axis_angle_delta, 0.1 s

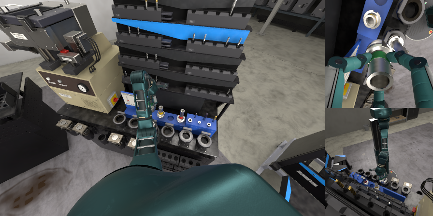R 523 -257 288, -1 0 -100, -54 84 0, 30, tips 0 -23 152, 21 12 152, -20 12 152. Base. Head -35 52. Camera 94 -45 835, 50 -35 -79, -57 -82 0

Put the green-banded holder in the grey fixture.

position: 2.7 4.7 -1.1; rotation: -0.25 -0.96 0.14 0.3; gripper: 1.6; thumb: 0.0 2.5 -1.3; index: -3.3 -1.9 -2.2; middle: 3.2 -1.8 -2.2
head: 0.2 0.0
